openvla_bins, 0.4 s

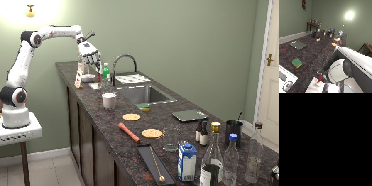R -296 -191 2216, 29 87 39, 48 22 -85, 0, tips 24 58 175, 23 74 179, 9 62 97, -14 59 85, -30 57 77. Base. Camera 647, 1 -96 -29

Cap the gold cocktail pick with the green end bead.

128 126 127 129 129 127 1 128 128 128 128 128 128 128 128 129 128 127 129 128 128 129 128 128 128
